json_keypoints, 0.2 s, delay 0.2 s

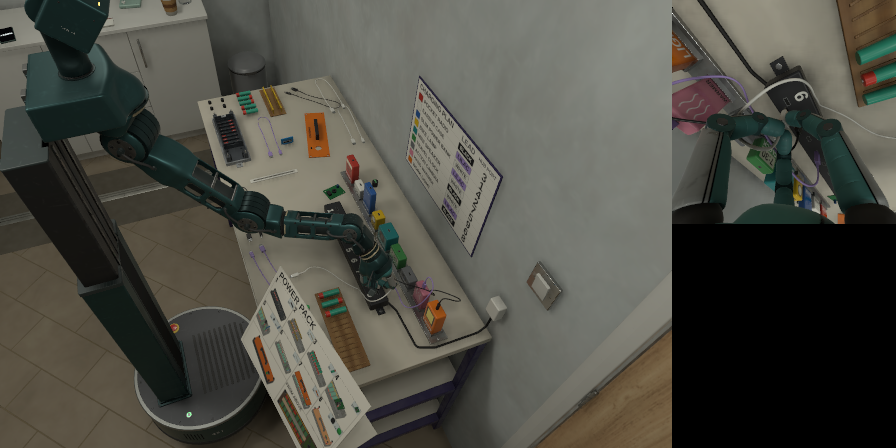R 611 -280 86, 17 3 -98, -51 86 -6, 2, tips 0 -8 136, 9 5 154, -8 5 137. Base. Camera 204 -963 1298, 23 59 -77, 94 -35 1
{"arm": {"points": [590.5, -283.9, 204.1, 616.5, -289.8, 86.6, 605.2, -270.6, 85.2], "thumb": [0.0, -8.5, 135.6], "index": [9.4, 5.4, 153.5], "middle": [-8.0, 4.6, 136.7]}, "base": [0.0, 0.0, 0.000]}

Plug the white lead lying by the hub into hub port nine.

{"arm": {"points": [585.4, -281.1, 192.1, 615.5, -291.7, 76.0, 605.9, -274.4, 73.6], "thumb": [0.0, 2.9, 126.9], "index": [6.4, 3.5, 149.1], "middle": [8.3, -4.6, 121.8]}}
